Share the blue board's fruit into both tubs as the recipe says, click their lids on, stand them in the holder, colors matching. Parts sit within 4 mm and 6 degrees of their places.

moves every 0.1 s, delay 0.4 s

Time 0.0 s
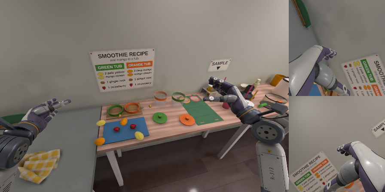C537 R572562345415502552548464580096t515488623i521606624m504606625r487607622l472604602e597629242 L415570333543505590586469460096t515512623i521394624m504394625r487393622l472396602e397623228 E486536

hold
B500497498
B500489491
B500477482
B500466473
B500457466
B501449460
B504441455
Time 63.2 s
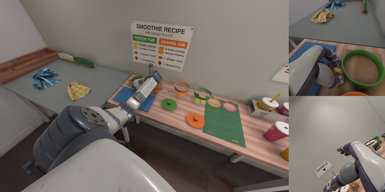C546 R643558220506502600593464495096t515488623i521606624m504606625r487607622l472604602e564625149 L488641417489585552599504515027t515475624i524433625m506433625r490460566l478461560e475613327 E548545

L500495500500501500500i500504500
L501489500500503500500i500504500
L503483499500508501500i500505500
L507480499500513502500i500505500
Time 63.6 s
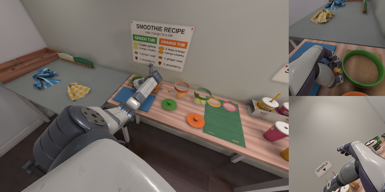C546 R643558220506502600593464495096t515488623i521606624m504606625r487607622l472604602e564625149 L488641417489585552599504515024t515475624i524438625m506433625r490460566l478461560e475613327 E548545

L514479497500516503500i500505500e486501500
L521480495500517503500i500505500
L528480493500518504500t500497500i500501500m500501500
L535482491499518504500t500493499i499502499m500504499r500500498l501500498
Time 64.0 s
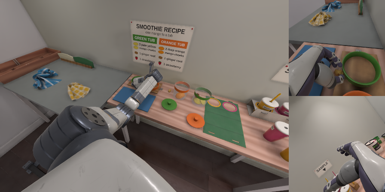C546 R643558220506502600593464495096t515488623i521606624m504606625r487607622l472604602e564625149 L489636417492585553600505506022t515476624i524443625m506433625r490460566l478461560e474614326 E548545

L540483490499518504500t500495500i500502500m500505500r500500499l501500500
L544484490499518504500t500496500
L546485489498518504500t500497501i500502500m500504501r500500501e513495504
L548486488498518504500t500496500m500505500e515494504
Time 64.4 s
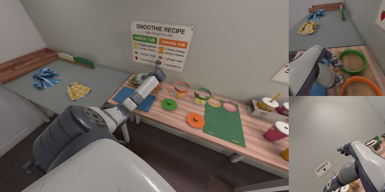C546 R643558220506502600593464495096t515488623i521606624m504606625r487607622l472604602e564625149 L500627414501585553598510481019t515474624i524447626m506434625r490460566l478461560e470614326 E548545

L549487487498518504500t500495500m500505500e518494503
L549489487498517504500t500495500m500506500e520495502
L549490487498517504500t499495500m500505500e521494502
L549491487498518504500t499495500m500506500e521493502
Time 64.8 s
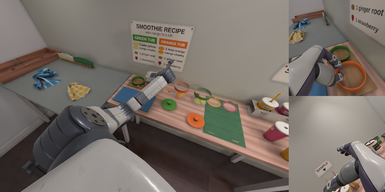C546 R643558220506502600593464495096t515488623i521606624m504606625r487607622l472604602e564625149 L519621410509586549589515456009t515469624i524449625m506439626r490460566l479461560e474613327 E548545

L547492488498518504500t500495500
L545493488498518504500t500495500
L540496489497518505500t500497499i500501499m500502499
L536498490497518505500t501493498i499503499m499504498r500500498l500500498
